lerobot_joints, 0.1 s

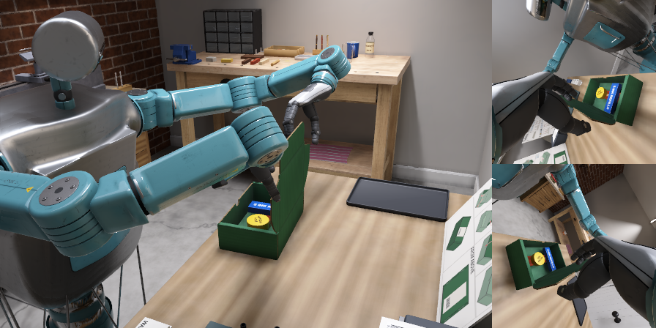R joints 106 10 -72 57 131 -78 -83, 555 63 193, 12 42 -90, -58 76 28, 62, tips 15 8 124, 21 85 125, 5 85 125. L joints 99 54 -59 64 134 -104 -95, 534 312 193, 19 -40 -90, 44 85 -28, 62, tips 15 -8 125, 21 -85 125, 4 -85 126. Torso joints 202. Base. Camera 860 -633 563, -42 82 -40, 90 44 -4
{"right_j1.pos": 106.1, "right_j2.pos": 9.8, "right_j3.pos": -71.7, "right_j4.pos": 57.1, "right_j5.pos": 130.8, "right_j6.pos": -77.6, "right_j7.pos": -82.6, "right_grip.pos": 64, "right_thumb_x.pos": 15.0, "right_thumb_y.pos": 8.3, "right_thumb_z.pos": 123.9, "right_index_x.pos": 21.3, "right_index_y.pos": 85.3, "right_index_z.pos": 125.4, "right_middle_x.pos": 4.5, "right_middle_y.pos": 85.0, "right_middle_z.pos": 125.0, "left_j1.pos": 98.9, "left_j2.pos": 54.2, "left_j3.pos": -59.1, "left_j4.pos": 63.9, "left_j5.pos": 134.3, "left_j6.pos": -104.3, "left_j7.pos": -94.9, "left_grip.pos": 65, "left_thumb_x.pos": 14.5, "left_thumb_y.pos": -7.9, "left_thumb_z.pos": 124.8, "left_index_x.pos": 21.2, "left_index_y.pos": -85.2, "left_index_z.pos": 125.4, "left_middle_x.pos": 3.9, "left_middle_y.pos": -85.3, "left_middle_z.pos": 125.5, "t1.pos": 202.4, "forward.pos": 0.0, "left.pos": 0.0, "turn_left.pos": 0.0}

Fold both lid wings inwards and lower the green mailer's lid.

{"right_j1.pos": 104.3, "right_j2.pos": 9.7, "right_j3.pos": -72.2, "right_j4.pos": 59.3, "right_j5.pos": 128.9, "right_j6.pos": -73.6, "right_j7.pos": -81.2, "right_grip.pos": 64, "right_thumb_x.pos": 15.2, "right_thumb_y.pos": 8.0, "right_thumb_z.pos": 123.9, "right_index_x.pos": 21.2, "right_index_y.pos": 85.5, "right_index_z.pos": 125.4, "right_middle_x.pos": 4.5, "right_middle_y.pos": 85.2, "right_middle_z.pos": 125.0, "left_j1.pos": 96.0, "left_j2.pos": 55.4, "left_j3.pos": -58.7, "left_j4.pos": 68.0, "left_j5.pos": 133.9, "left_j6.pos": -99.5, "left_j7.pos": -93.9, "left_grip.pos": 65, "left_thumb_x.pos": 14.6, "left_thumb_y.pos": -7.4, "left_thumb_z.pos": 124.7, "left_index_x.pos": 21.1, "left_index_y.pos": -84.8, "left_index_z.pos": 125.4, "left_middle_x.pos": 3.9, "left_middle_y.pos": -85.5, "left_middle_z.pos": 125.5, "t1.pos": 202.5, "forward.pos": 0.1, "left.pos": 0.0, "turn_left.pos": 0.0}
